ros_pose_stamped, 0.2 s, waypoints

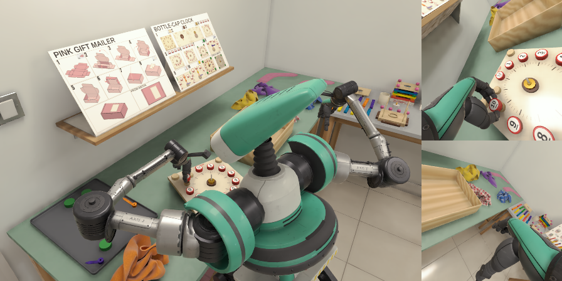R 224 -587 206, 1 2 -100, 65 -76 -1, 96, tips 15 -12 123, 21 106 124, 4 106 125, -13 107 122, -28 104 102. L 470 -1 76, -1 1 -100, -72 70 1, 23, tips 14 -26 124, 24 -65 125, 6 -63 125, -10 -43 56, -22 -42 51. Base. Camera -239 528 824, 61 -57 -55, -68 -73 1
right_pose: {position: {x: 0.2236, y: -0.5875, z: 0.2064}, orientation: {x: -0.938, y: -0.347, z: -0.008, w: 0.007}}
right_gripper: {position: 0.0960}
right_thumb: {thumb_x: 0.0150, thumb_y: -0.0120, thumb_z: 0.1231}
right_index: {index_x: 0.0211, index_y: 0.1057, index_z: 0.1242}
right_middle: {middle_x: 0.0040, middle_y: 0.1063, middle_z: 0.1253}
right_ring: {ring_x: -0.0125, ring_y: 0.1067, ring_z: 0.1216}
right_little: {little_x: -0.0281, little_y: 0.1044, little_z: 0.1022}
left_pose: {position: {x: 0.4697, y: -0.0014, z: 0.0761}, orientation: {x: 0.390, y: -0.921, z: -0.006, w: 0.003}}
left_gripper: {position: 0.0229}
left_thumb: {thumb_x: 0.0145, thumb_y: -0.0265, thumb_z: 0.1240}
left_index: {index_x: 0.0241, index_y: -0.0653, index_z: 0.1253}
left_middle: {middle_x: 0.0056, middle_y: -0.0634, middle_z: 0.1250}
left_ring: {ring_x: -0.0105, ring_y: -0.0432, ring_z: 0.0557}
left_little: {little_x: -0.0220, little_y: -0.0419, little_z: 0.0509}
base: {forward: 0.0000, left: 0.0000, turn_left: 0.000}

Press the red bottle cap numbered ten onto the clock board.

right_pose: {position: {x: 0.2234, y: -0.5874, z: 0.2065}, orientation: {x: -0.938, y: -0.347, z: -0.008, w: 0.007}}
right_thumb: {thumb_x: 0.0149, thumb_y: -0.0120, thumb_z: 0.1231}
left_pose: {position: {x: 0.4685, y: -0.0041, z: 0.0708}, orientation: {x: 0.382, y: -0.924, z: -0.006, w: 0.003}}
left_gripper: {position: 0.0075}
left_thumb: {thumb_x: 0.0166, thumb_y: -0.0432, thumb_z: 0.1197}
left_index: {index_x: 0.0225, index_y: -0.0557, index_z: 0.1224}
left_middle: {middle_x: 0.0056, middle_y: -0.0573, middle_z: 0.1228}
left_ring: {ring_x: -0.0107, ring_y: -0.0435, ring_z: 0.0554}
left_little: {little_x: -0.0213, little_y: -0.0411, little_z: 0.0512}
